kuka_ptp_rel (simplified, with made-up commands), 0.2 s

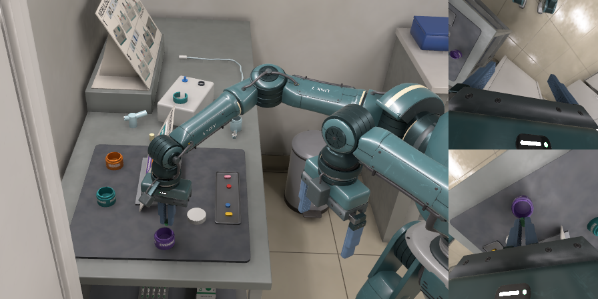R joints 96 52 -112 66 -80 75 -36, 543 -422 954, 0 0 -100, 74 -67 0, 9. L joints 122 7 -92 79 -59 97 -107, 415 -31 1227, 0 0 -100, 0 100 0, 110. Torso joints 448. Base. Camera 910 430 1880, -41 -68 -61, -87 49 4

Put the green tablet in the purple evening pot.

R: PTP_REL {A1 -0.34, A2 -0.66, A3 0.09, A4 -0.75, A5 0.15, A6 -0.12, A7 -0.09}
R: GRIP(6.4)
